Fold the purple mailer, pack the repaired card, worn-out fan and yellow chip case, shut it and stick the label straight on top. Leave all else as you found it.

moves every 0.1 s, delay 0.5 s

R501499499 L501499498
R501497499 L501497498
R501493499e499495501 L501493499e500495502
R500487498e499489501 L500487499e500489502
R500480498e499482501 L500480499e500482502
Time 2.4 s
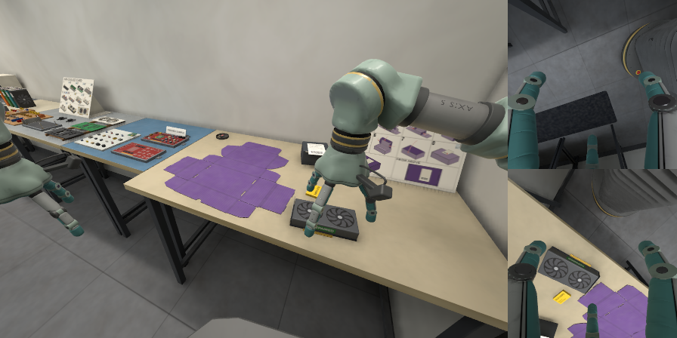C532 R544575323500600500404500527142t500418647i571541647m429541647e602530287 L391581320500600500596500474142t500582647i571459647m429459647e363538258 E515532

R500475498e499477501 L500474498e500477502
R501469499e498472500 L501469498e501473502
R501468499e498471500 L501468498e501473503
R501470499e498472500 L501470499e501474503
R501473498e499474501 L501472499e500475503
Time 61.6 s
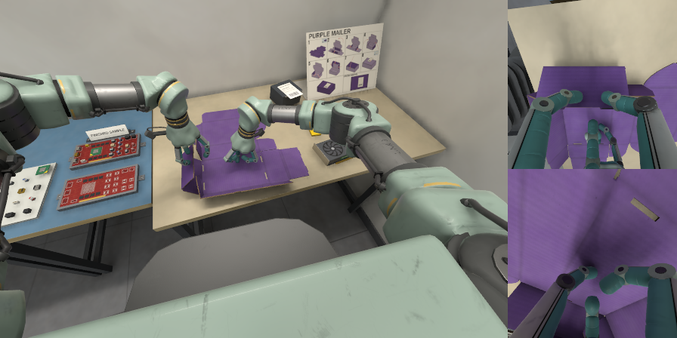C555 R486653363474597496520501402010t500500646i516510609m483509608e560577332 L449627349496600500435498576048t500524645i523486647m460478650e404545302 E487555

L475493494504500478500i494503498
L466493492505500471500i496502499
L461494491506500469500
L457499491507500468500
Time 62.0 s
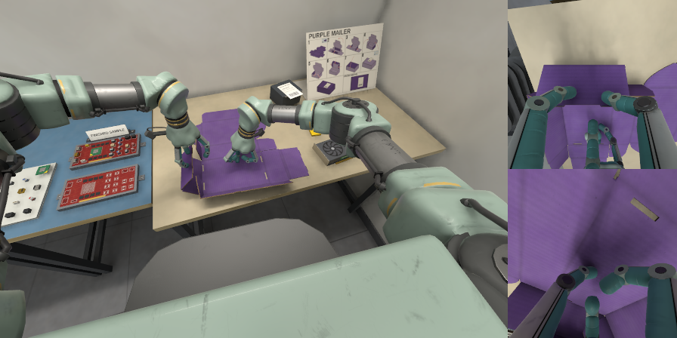C555 R486653363474597496520501402010t500500646i516510609m483509608e560577332 L449627349496600500435498576054t500524645i530482649m460478650e404545302 E487555

L453499491506500471500t500501500m500499499
L452494491505500478500t500502501m499499498
L457480492503500490500t500503501m499498497
L471463495499500506500t500502501
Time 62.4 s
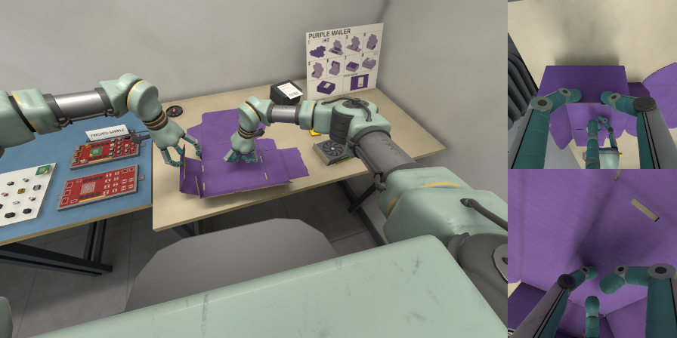C555 R486653363474596496520501402010t500501646i516510609m483509608e560577332 L442626348521598503436511576048t500523645i524486647m460478650e391549294 E487555

L485456497497500516500t500502501m498499498
L495466499497500516500t500501501
L499482500m499499500
hold
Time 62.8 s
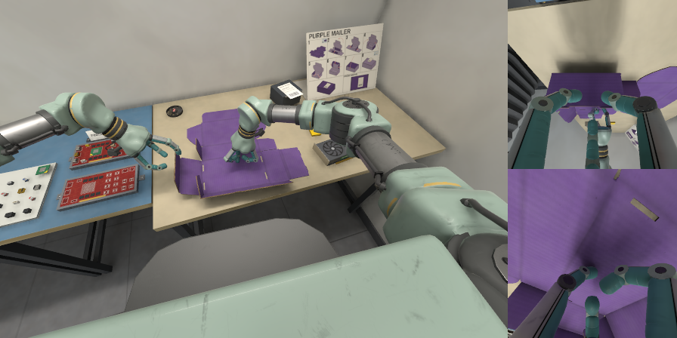C555 R487653364474597496520501402010t500501646i516510609m483509608e561577332 L428624345549586509442525577049t500524645i523487646m460477649e375559277 E487555

hold
hold
hold
hold
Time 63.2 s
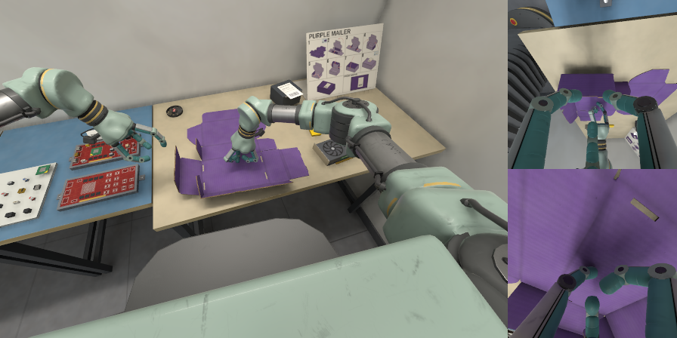C555 R487653364474597496520501402010t500501646i516510609m483509608e560577332 L422613344538592508439519577051t500527646i523487646m458476647e373550275 E487555

L502499500
L503499500
hold
Rt500480508
hold
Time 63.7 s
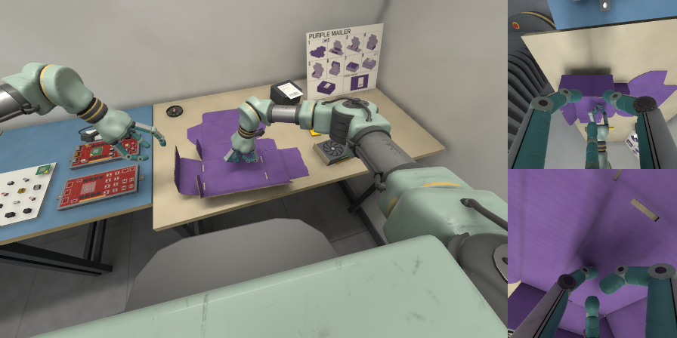C555 R487653364474597496520501402010t500501646i516510609m483509608e561577332 L421612344536593507438518577052t500527647i523487646m458475647e373548275 E487555

hold
Lt500498500i500500501m501501500
Rt500480509 Lt500488501i498500503m502501503
Lt500467498i496499507m514509507
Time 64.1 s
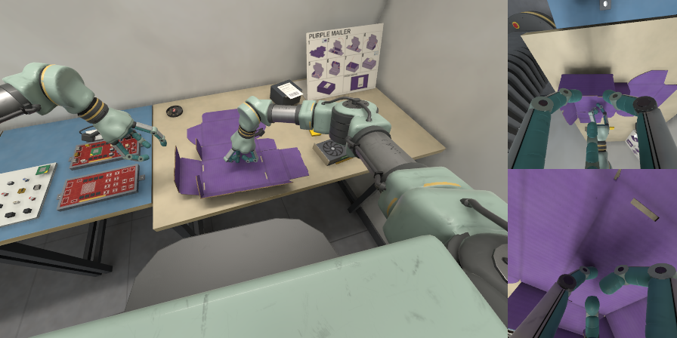C555 R487653363474597496520501402010t500501646i516510609m483509608e560577332 L422612344536593507438518577052t500527647i523487646m458475647e373548275 E487555

Lt500451489i491501507m520513508
Lt500456485i491502505m522514506
Lt500472486i492502502
Lm508505500
Lt500497498i497501500m504502499
Lt500506504i494505494m510505493
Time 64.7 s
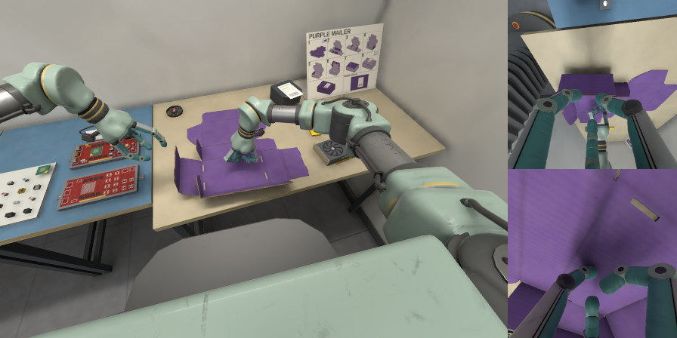C555 R487653363474597496520501402010t500501645i516510609m483509608e560577332 L422612344536593507438518577034t500506648i522485652m463479652e373548275 E487555

Lt500519512i496505480m507503480
Lt500521511i499505462m505502462
Rt500481509 Lt500524510i508499463m495497462
Lt500520508m494495474
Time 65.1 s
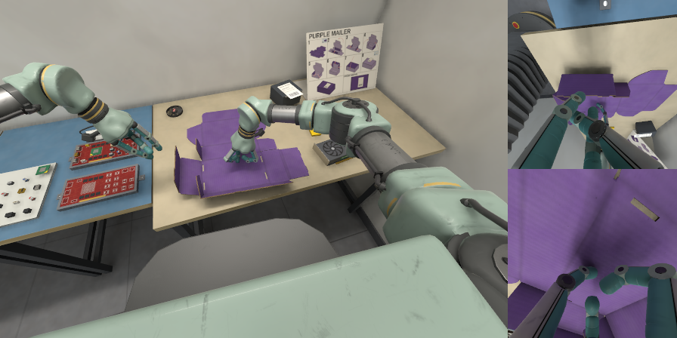C555 R487653363474597496520501402010t500501646i516510609m483509608e560577332 L422612344536593507438518577031t500470633i514487655m481490656e374548275 E487555

Lt500517508i502496485m498496486
Lt500506502i503497494m497497494
hold
R502501497499502500500 L508500502500501500500i501499497m499499497
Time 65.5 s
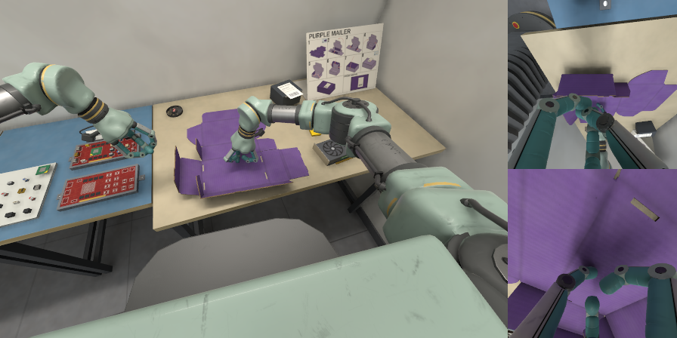C555 R487653363474597496520501402010t500501646i516510609m483509608e560577332 L422612344536593507438518577014t500479638i511496632m488496631e374548275 E487555

R506478495499504500500 L527502508501505501500
R514457492497510499500 L547504515503509503500
R530444487495521499500t500491504 L560505519504512504500
R546444478492531499500t500511495 L565505519504513505500
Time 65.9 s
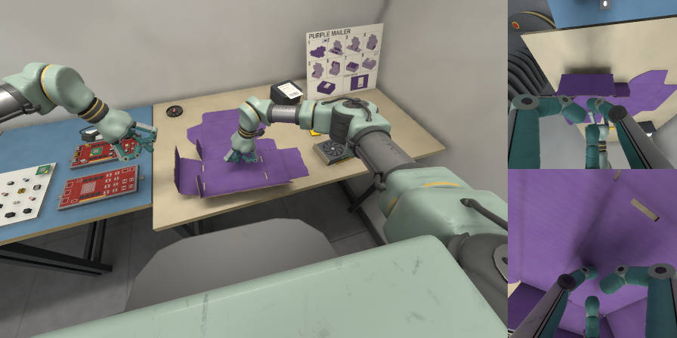C555 R487653363474597496520501402010t500501646i516510609m483509608e560577332 L422612344536593507438518577009t500499646i516491611m484491611e373548275 E487555

R557449472490538499500t500516493 L565508518504513504500e542502542
R560455468489541498500t500514493 L561516517505513504500
R560463464488543498500 L554528517505513504500
R557476458487544498500 L547540517504514504500
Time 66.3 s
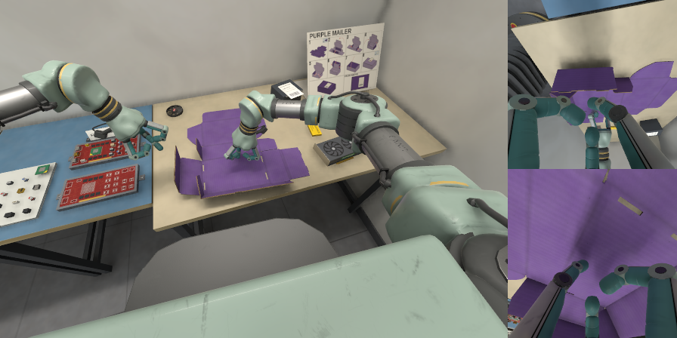C555 R489645361475597496514499401021t500483654i516510609m483509608e564573332 L431613347535593507443516581009t500500647i516490608m483490609e377549279 E487555

R554493450487544498500 L542547517504514504500
R549508444487543498500 L539549517504513504500
R544521442488543497500 L538550515504513504500
R537533444488544497500 L535552514504512504500
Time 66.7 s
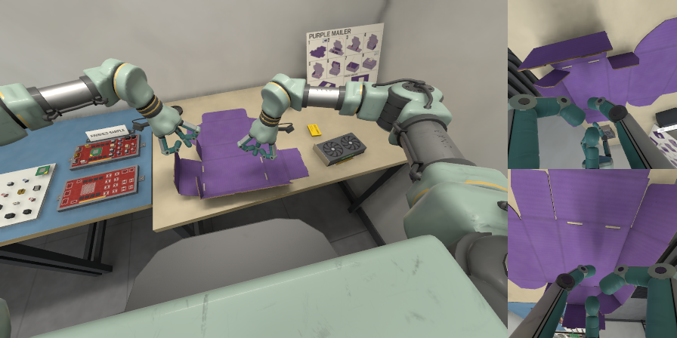C555 R506629353474597496472489405011t500498647i516510609m483509608e584565329 L451618353532595506455509589009t500500647i516490608m483490608e389550292 E487555

R526548451488544497500 L529555511503510503500
R515551463490538498500 L521553507502507502500
R506537477493525499500 L511541503
L504526501
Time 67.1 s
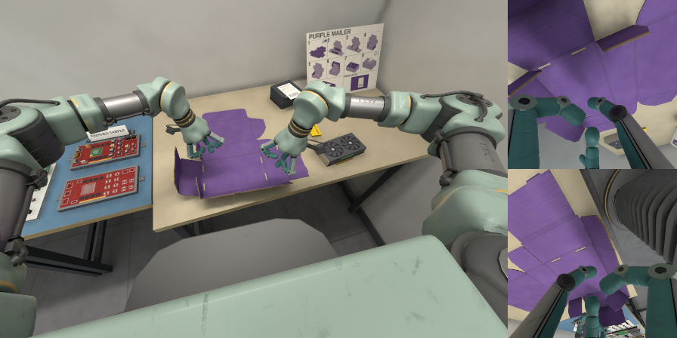C555 R524628336474596496430478433010t500499647i516510609m483509608e604565318 L466634359528596505470504595009t500500647i516490608m483490608e404558301 E487555

L499512500
L499509496
hold
Lt500506504
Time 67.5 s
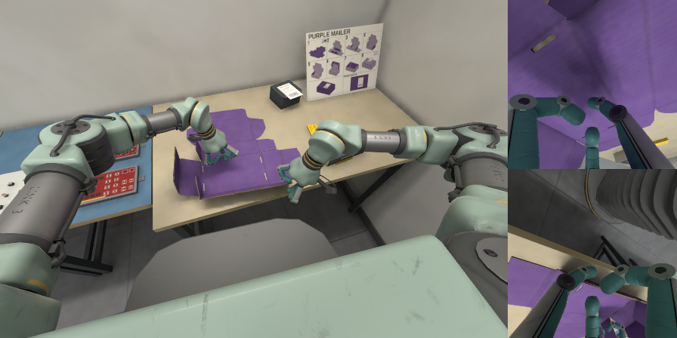C555 R532643321474597496407474475010t500499647i516510609m483509608e614575307 L475652363525597504481501598009t500500647i516490608m483490608e419569306 E487555

Lt500507505
Lt500508505
Lt500509506
Lt500510506
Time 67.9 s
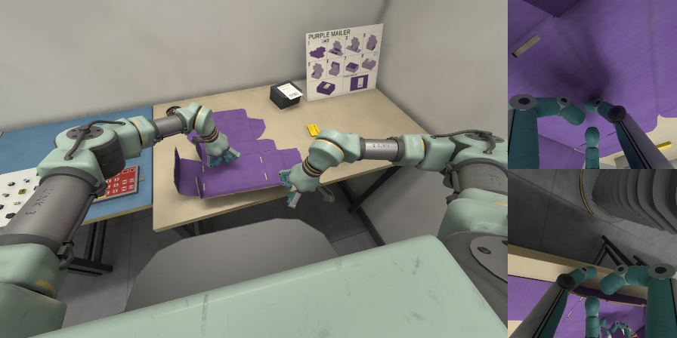C555 R533645320474597495405474482010t500499647i516510609m483509608e615578306 L476654365525597506481499598012t500495643i516490608m483490608e423573307 E487555

R499499500 Lt500510506
Lt500511507
Lt500512507
hold
Lt500513508
Lt500514508
R499499500 Lt500515508
R497506507 Lt500516509
R495513516500501499500 Lt500517509
R497511523 Lt500517509
R500500525 Lt500518509
R501487531500500500500 Lt500519509
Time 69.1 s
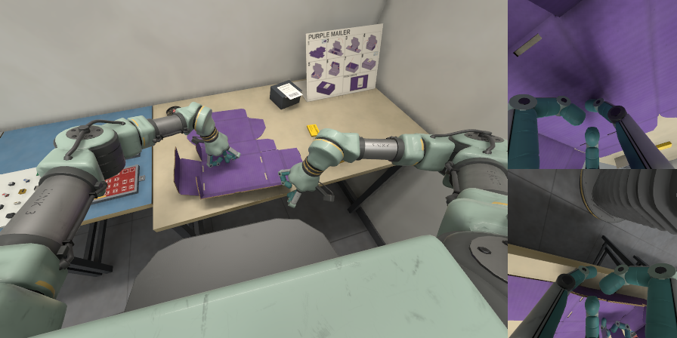C555 R533645321474597495405474481010t500499647i516510609m483509608e615578306 L476654365525597505481500598012t500496644i516490608m483490608e423573307 E487555

R499479537
R494480542 Lt500520509
R489485543 Lt500521509
R485492537t500501500 Lt500521510
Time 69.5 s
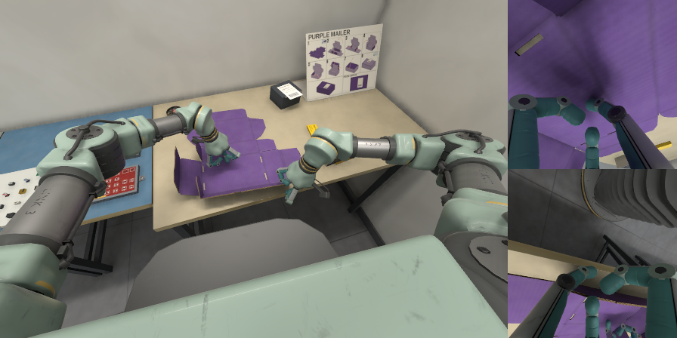C555 R532649326475597495405475482010t500499647i516510609m483509608e613580308 L476654365525597505481500598011t500497645i516490608m483490608e423573307 E487555

R482495531e477497519 Lt500521510
R479496523 Lt500522510
R477496516 Lt500523510
R474494508
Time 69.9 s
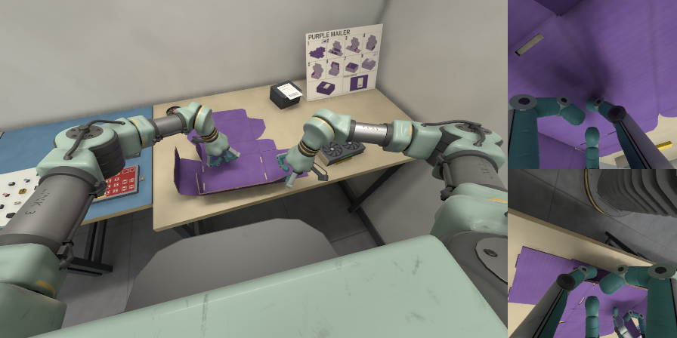C555 R532643338475597495405474482010t500499647i516510609m483509608e610577311 L476654365525597505481500598011t500497645i516490608m483490608e423573307 E487555

R473493502 Lt500524510
R472493495
R472493489t500502499 Lt500525510
R472495484
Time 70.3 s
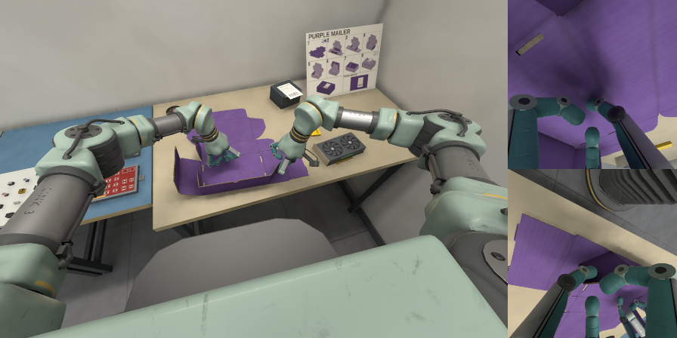C555 R526641348475597495405474482010t500500647i516510609m483509608e603575318 L476653365525597505481500598011t500497645i516490608m483490608e423572307 E487555

R474497480 Lt500526510
R477500475
R480503472
R484506471t500502499
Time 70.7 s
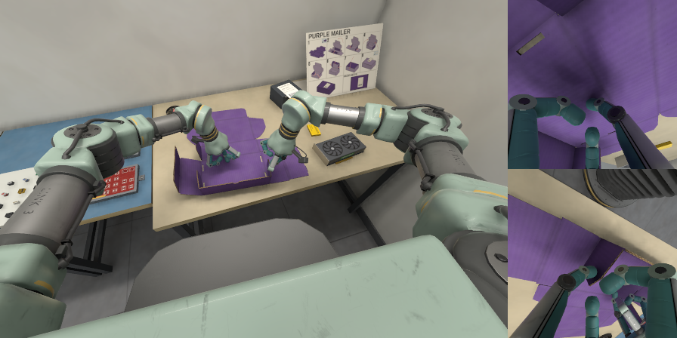C555 R517639349475597495405474482010t500499647i516510609m483509608e596575322 L476653364525597505481500598011t500498646i516490608m483490608e423572307 E487555

R488508473 Lt500526509
R492508477 Lt500527509
R495507481 Lt500526509
R498505487
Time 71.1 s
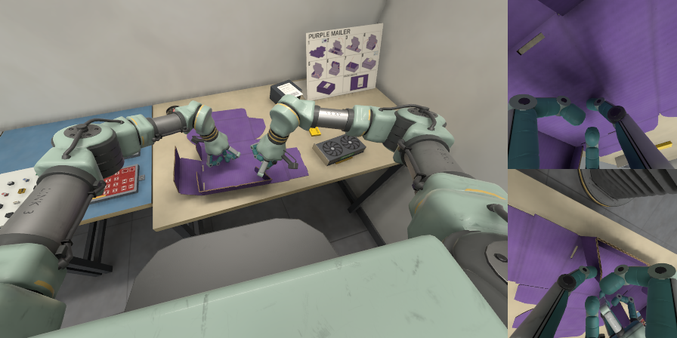C555 R509638342475597496405475482009t500500647i516510609m483509608e591576324 L476653364525597505481500598011t500498646i516490608m483490608e423572307 E487555

Lt500524510
Rt500499500 Lt500523510
R500499501
R503493510
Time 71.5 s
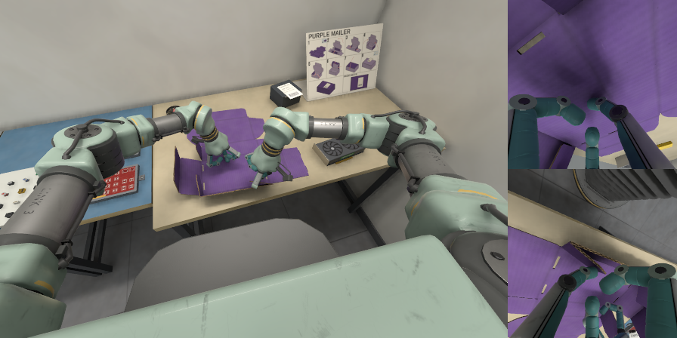C555 R505641334475597496405475482010t500501646i516510609m483509608e589580324 L476653364525597505481500598009t500500645i516490608m483490608e423572307 E487555

R507485521
R514475529 Lt500522510
R521469529
R526463523
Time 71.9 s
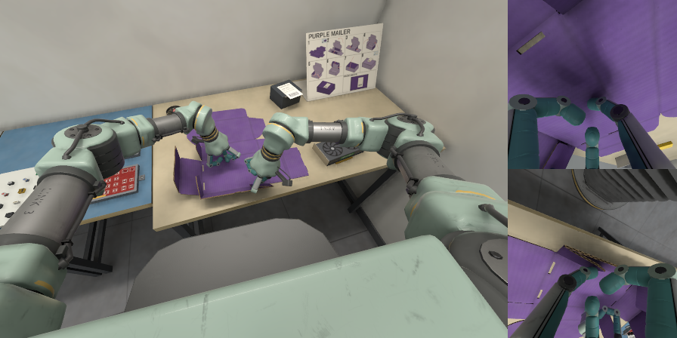C555 R505642331475597496405474482010t500501646i516510609m483509608e589581323 L476653364525597505481500598009t500500645i516490608m483490608e423572307 E487555

R527460518500499500500
R527470526504485498500
R526486541509466496500
R525501555512450493500
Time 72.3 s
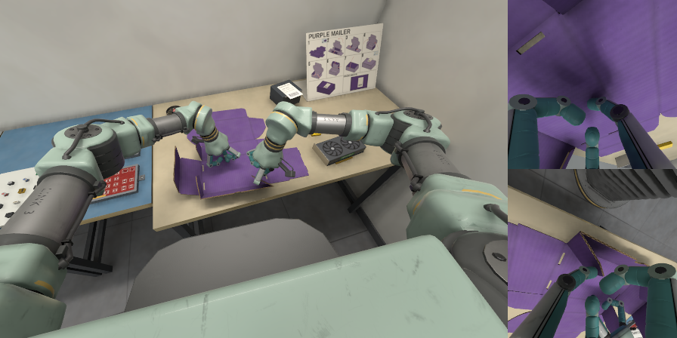C555 R508637338475597495405474482010t500500646i516510609m483509608e590578324 L476653364525597505481500598010t500499645i516490608m483490608e423572307 E487555

R524509561513443492500 Lt500522510
R520516561512440492500
R517523559510439492500
R513530558509439492500
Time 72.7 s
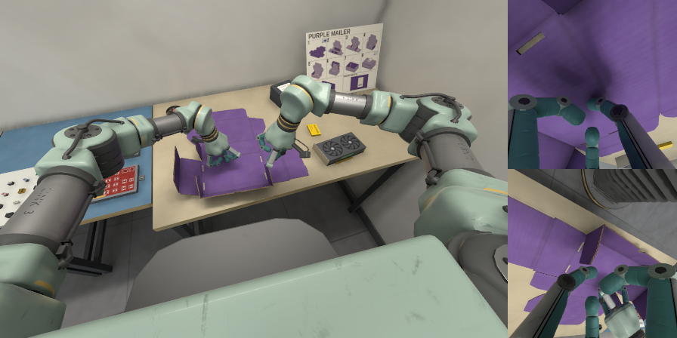C555 R517626345476597496407476474010t500500646i516510609m483509608e596569323 L476653364525597505481500598010t500499645i516490608m483490608e423572307 E487555

R511535556507439491500
R508544549506447492500
R506551538504457493500 Lt500522511
R503543523503472495500
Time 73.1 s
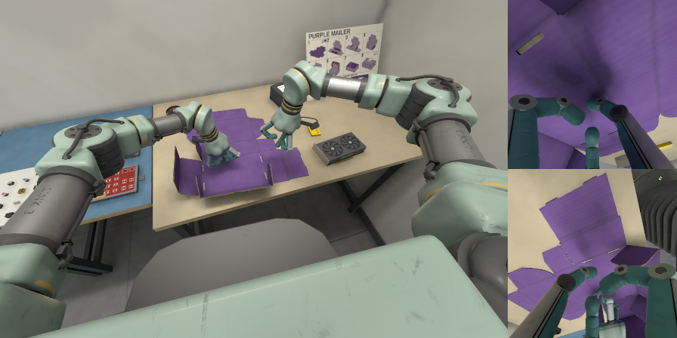C555 R525629365486599497440489421010t500500646i516510609m483509608e592562327 L476653364525597505481500598010t500499645i516490608m483490608e423572307 E487555

R502526511 Lt500523511
Lt500525510
R500502500 Lt500525510
Lt500524510
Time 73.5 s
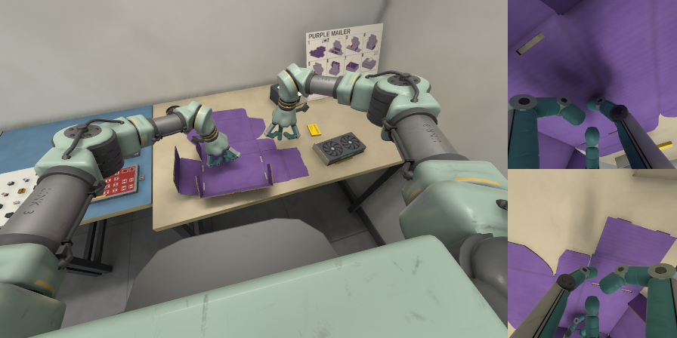C555 R529642383497600499500499400010t500500646i516510609m483509608e577563332 L476653364525597505481500598010t500499645i516490608m483490608e423572307 E487555

hold
Lt500524509
Lt500523509
R500500500
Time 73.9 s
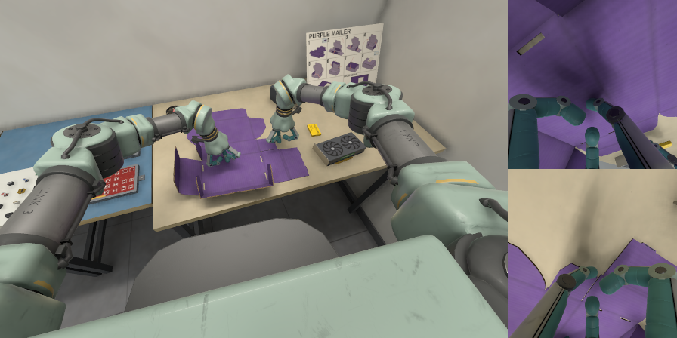C555 R530650387501600500518500402010t500500646i516510609m483509608e569568333 L476653364525597505481500598011t500497646i516490608m483490608e423572307 E487555

R500501500 Lt500524509
hold
Lt500525509
Lt500526509
R500499500 Lt500528510
Lt500527510
R500500500 Lt500527510
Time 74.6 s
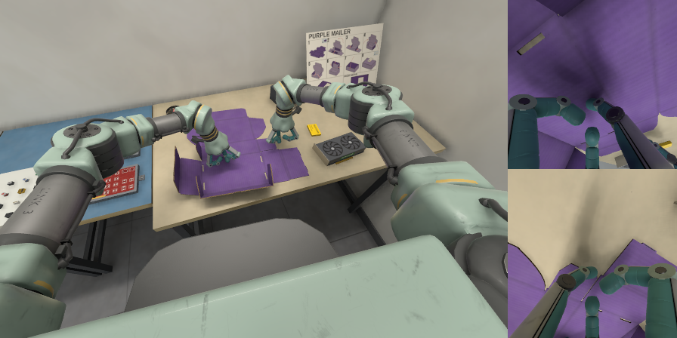C555 R530651387501600500518500402010t500500646i516510609m483509608e569569333 L476653364525597505481500598011t500497646i516490608m483490608e423572307 E487555

R499504500
R499508500499499501500
R499510499
R498509499
R495506499 Lt500526510
R493502499
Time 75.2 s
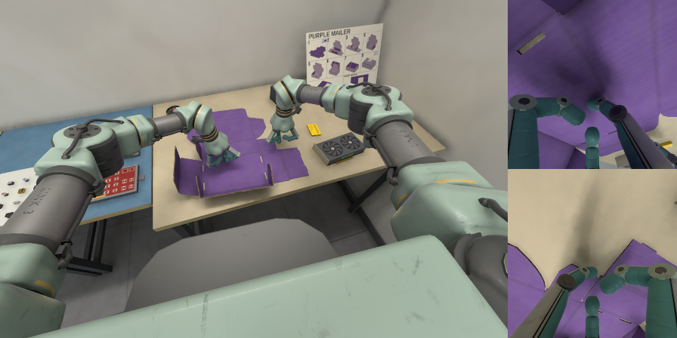C555 R530651388501600500518500402010t500500646i516510609m483509608e568569333 L476653364525597505481500598010t500499646i516490608m483490608e423572307 E487555

R491502497t500498501
R492501497499500502500t500497502
R495499498498500509500 Lt500525510
R498496499497500515500
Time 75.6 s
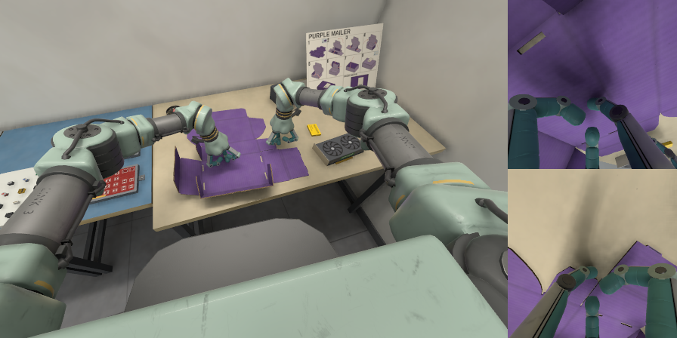C555 R530654388500600500519500402010t500501646i516510609m483509608e567571333 L476653364525597505481500598010t500499645i516490608m483490608e423572307 E487555

R499493500496500519500t500496503
R498491500496500519500
R497489500496500520500t500497502
R496488499496500521500
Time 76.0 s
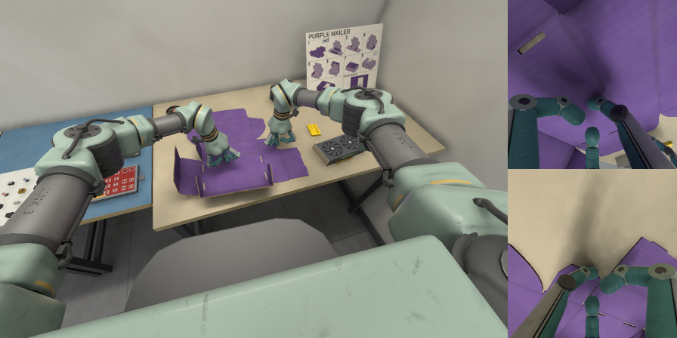C555 R528654387500600500519500402011t500502645i516510609m483509608e566571333 L476653364525597505481500598009t500500645i516490608m483490608e423572307 E487555

R495487498496500523500 Lt500524510
R492485497496500520500
R490484497498500511500
R488483497500500502500
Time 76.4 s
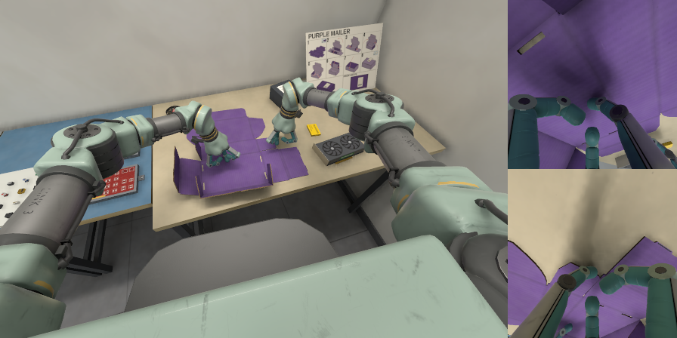C555 R528653387482598496519499402009t500500647i516510609m483509608e571573331 L475653364525597505481500598009t500500645i516490608m483490608e422572307 E487555

R485482496
R483483496
R481484495t500497501
R479486495499499500500 Lt500523510
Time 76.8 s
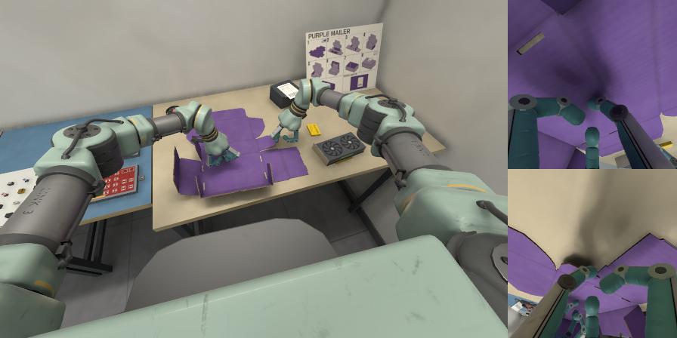C555 R527649387460591492519500402009t500500647i516510609m483509608e577575329 L475653364525597505481500598009t500500645i516490608m483490608e422572307 E487555

R476487494
R473489493
R469491492 L499511498t500523510
R467493493
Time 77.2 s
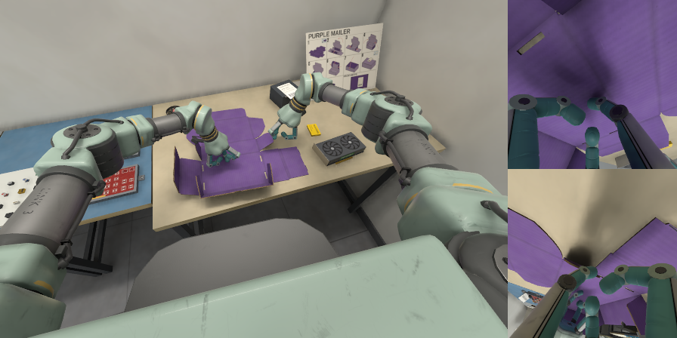C555 R525643387458591493518500402010t500500647i516510609m483509608e579573330 L476653364525597505481500598009t500500646i516490608m483490608e422572307 E487555

R466497493501500499500
R464502493501500497500 Lt500523509
R464509493501500495500t500500501
R464515492501500493500t500501500
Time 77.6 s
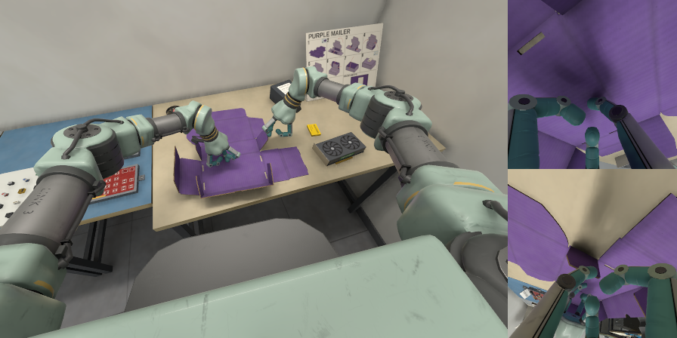C555 R518639385458590492519500402010t500499647i516510609m483509608e577571331 L476653364525597505481500598009t500500646i516490608m483490608e422572307 E487555

R467522493502500490500
R471526493502500489500
R477528495503500488500
R484525496503500490500 Lt500524510
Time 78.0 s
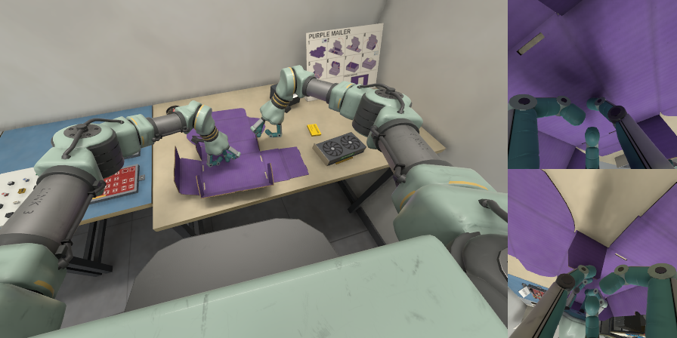C555 R507637383459591492519500402011t500498647i516510609m483509608e572570332 L476653364525597505481500598010t500499646i516490608m483490608e423572307 E487555

R491516498502500493500t500501499
hold
hold
R503496500
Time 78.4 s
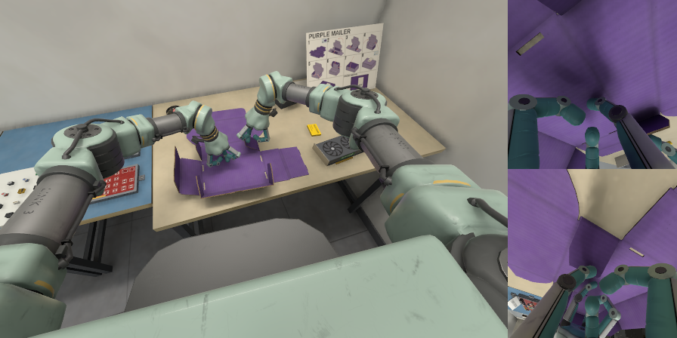C555 R496644381469595493519499402010t500499647i516510609m483509608e560572333 L476653364525597505481500598010t500499645i516490608m483490608e423572307 E487555

R508484501499500502500
R516472503499500504500
R527463505
R533460506
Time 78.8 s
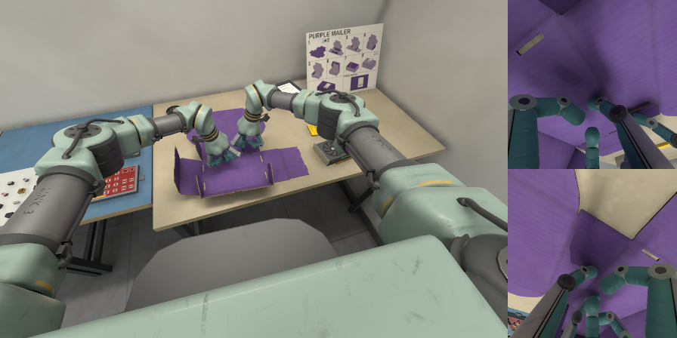C555 R493650380477597495519500402009t500500647i516510609m483509608e552574333 L476653364526597505481500598010t500499646i516490608m483490608e423572307 E487555

R535459507
R525464504500506501500 L500506497499497500500
R504474498500521504500 L502496495498490499500
R485484494500537507500 L504486493497481499500
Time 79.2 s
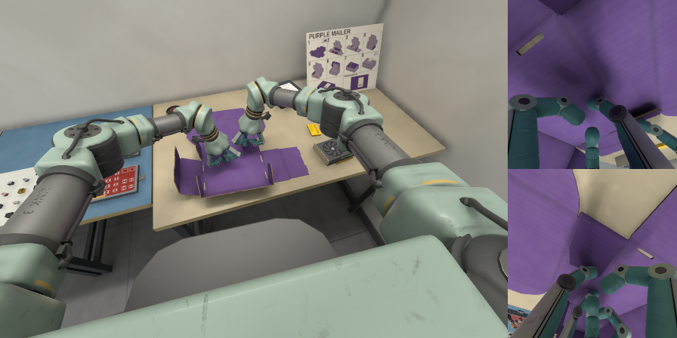C555 R495647381476597495519500402010t500500646i516510609m483509608e555572334 L476653364526597505481500598010t500499646i516490608m483490608e423572307 E487555

R475492495499549511500e517517494 L508483491495469497500t500520508
R475495500498555514500 L510485490493459496500t500515504
R482497510496557518500 L512489487491453494500t500492498
R489498519494557521500 L513492486491450494500t500484495
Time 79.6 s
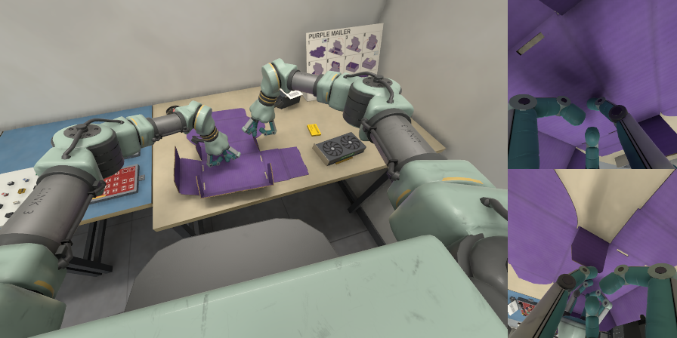C555 R505634383474596495518500402010t500500646i516510609m483509608e567564334 L476653364525597505481500598010t500499646i516490608m483490608e423572307 E487555

R496501529492556525500 L513495485490450493500t500484494
R499505534491555527500 L513498486490449492500t500488494
R502516537490552529500 L512500487490449491500t500492496
R502528534490546528500 L513503488490450491500
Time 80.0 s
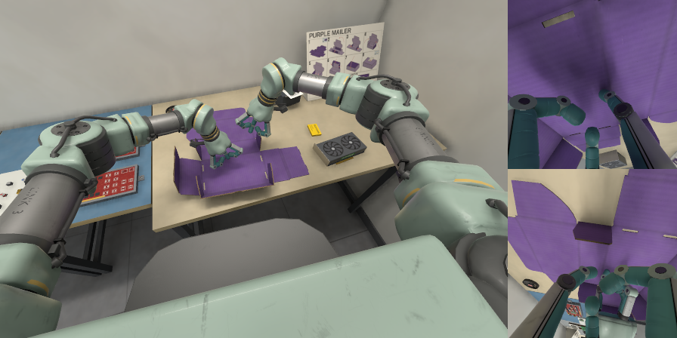C555 R499630381466593509471499404010t500500646i516510609m483509608e574566331 L478649361526596507453506588023t500522655i516490608m483490608e419570305 E487555

R501547523493532521500 L511511489490455492500e501519494
R500558511496517512500 L509520490492462493500e505523494
R500548502 L506523492494475495500
R500527499 L503520495
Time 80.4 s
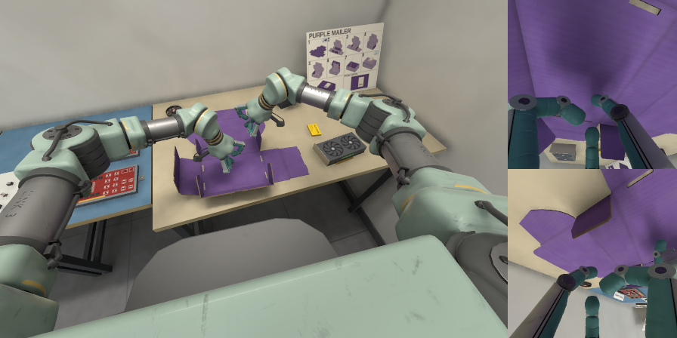C555 R496630391455584529422478442010t500500646i516510609m483509608e577576328 L482647357527595512414519548012t500505649i516490608m483490608e416571304 E487555

L500512497
L501509497t500505502
Lt500507504
hold
